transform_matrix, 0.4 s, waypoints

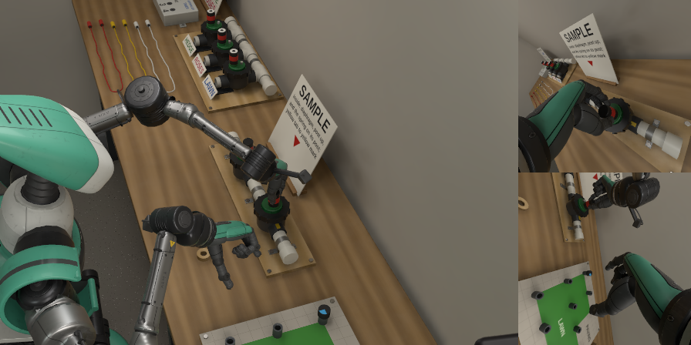R 469 -250 246, 32 -38 -87, 77 64 0, 56, tips 15 -2 124, 15 95 125, 6 43 74, -10 40 66, -21 39 59. L 627 28 137, -1 1 -100, -57 -82 0, 19, tips 16 -30 124, 23 -64 124, 5 -64 125, -10 -40 58, -21 -41 52. Base. Camera 230 -1069 1317, 22 69 -69, 96 -28 3
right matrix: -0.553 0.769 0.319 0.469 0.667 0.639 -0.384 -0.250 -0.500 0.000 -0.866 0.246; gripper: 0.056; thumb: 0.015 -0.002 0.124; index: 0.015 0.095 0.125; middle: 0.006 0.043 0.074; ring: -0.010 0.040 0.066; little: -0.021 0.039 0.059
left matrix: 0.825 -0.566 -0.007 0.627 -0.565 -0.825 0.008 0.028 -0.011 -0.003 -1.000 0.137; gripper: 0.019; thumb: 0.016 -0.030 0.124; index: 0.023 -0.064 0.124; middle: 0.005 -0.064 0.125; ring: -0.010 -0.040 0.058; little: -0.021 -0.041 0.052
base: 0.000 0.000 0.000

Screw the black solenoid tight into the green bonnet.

right matrix: -0.553 0.770 0.319 0.469 0.666 0.638 -0.385 -0.250 -0.501 0.000 -0.866 0.246; gripper: 0.057; middle: 0.006 0.044 0.073
left matrix: 0.105 -0.994 -0.010 0.626 -0.994 -0.105 0.004 0.028 -0.005 0.009 -1.000 0.135; gripper: 0.004; thumb: 0.017 -0.063 0.109; index: 0.021 -0.048 0.119; middle: 0.005 -0.047 0.117; ring: -0.010 -0.042 0.056
